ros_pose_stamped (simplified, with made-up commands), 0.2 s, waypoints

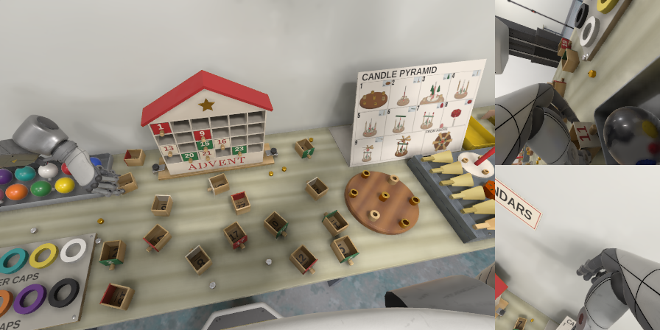R 579 -325 581, 0 0 -100, 100 0 0, 104, tips 9 -10 133, 25 112 135, 7 113 135, -11 113 131. L 590 305 31, 19 -53 -82, 94 33 0, 24, tips 14 -22 134, 16 -77 135, 6 -47 73, -11 -44 64. Base. Camera 129 -14 658, 59 -11 -80, -18 -98 0
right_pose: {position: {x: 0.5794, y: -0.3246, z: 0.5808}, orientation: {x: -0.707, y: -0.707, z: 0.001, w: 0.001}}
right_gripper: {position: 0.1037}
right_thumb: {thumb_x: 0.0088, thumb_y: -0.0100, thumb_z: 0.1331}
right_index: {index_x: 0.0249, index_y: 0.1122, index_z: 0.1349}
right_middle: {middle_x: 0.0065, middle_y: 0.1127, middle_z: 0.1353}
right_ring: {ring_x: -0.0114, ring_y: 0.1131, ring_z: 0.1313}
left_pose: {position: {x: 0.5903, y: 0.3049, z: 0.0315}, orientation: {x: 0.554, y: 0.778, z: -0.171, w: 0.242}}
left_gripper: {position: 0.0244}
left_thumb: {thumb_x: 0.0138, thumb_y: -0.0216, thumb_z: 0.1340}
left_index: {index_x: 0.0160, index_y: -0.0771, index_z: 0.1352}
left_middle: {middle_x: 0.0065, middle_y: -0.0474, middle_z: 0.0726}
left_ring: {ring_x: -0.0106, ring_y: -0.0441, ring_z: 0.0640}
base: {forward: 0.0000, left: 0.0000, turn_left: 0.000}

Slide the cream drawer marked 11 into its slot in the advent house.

right_pose: {position: {x: 0.5796, y: -0.3246, z: 0.5808}, orientation: {x: -0.707, y: -0.707, z: 0.000, w: 0.002}}
left_pose: {position: {x: 0.5905, y: 0.3051, z: 0.0355}, orientation: {x: 0.554, y: 0.778, z: -0.171, w: 0.242}}
left_gripper: {position: 0.0097}
left_thumb: {thumb_x: 0.0148, thumb_y: -0.0366, thumb_z: 0.1309}
left_index: {index_x: 0.0177, index_y: -0.0627, index_z: 0.1322}
left_middle: {middle_x: 0.0065, middle_y: -0.0474, middle_z: 0.0696}
left_ring: {ring_x: -0.0106, ring_y: -0.0447, ring_z: 0.0615}
